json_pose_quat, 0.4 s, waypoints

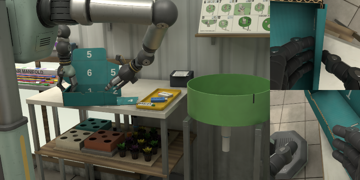R 403 -201 938, -1 79 -61, 100 1 0, 56, tips 0 -38 145, 23 35 147, 0 36 147, -23 36 147. L 434 86 876, 0 1 -100, -31 95 1, 7, tips 0 15 145, 23 -9 147, 0 -9 146, -23 -8 146. Base. Camera -975 -1035 1371, 85 44 -28, 44 -89 -6
{"right": {"position": [0.403, -0.201, 0.938], "rotation": [0.314, -0.633, -0.638, -0.307], "gripper": 0.056, "thumb": [0.000, -0.038, 0.145], "index": [0.023, 0.035, 0.147], "middle": [0.000, 0.036, 0.147], "ring": [-0.023, 0.036, 0.147]}, "left": {"position": [0.434, 0.086, 0.876], "rotation": [0.001, -0.156, 0.988, 0.006], "gripper": 0.007, "thumb": [0.000, 0.015, 0.145], "index": [0.023, -0.009, 0.147], "middle": [0.000, -0.009, 0.146], "ring": [-0.023, -0.008, 0.146]}, "base": [0.000, 0.000, 0.000]}

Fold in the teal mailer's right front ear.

{"right": {"position": [0.403, -0.202, 0.938], "gripper": 0.055, "thumb": [0.000, -0.037, 0.145], "index": [0.023, 0.036, 0.147]}, "left": {"position": [0.439, 0.103, 0.876], "rotation": [0.000, -0.084, 0.996, 0.007], "gripper": 0.000, "thumb": [0.000, 0.000, 0.138], "index": [0.023, -0.001, 0.142], "middle": [0.000, 0.000, 0.142], "ring": [-0.023, 0.000, 0.142]}}
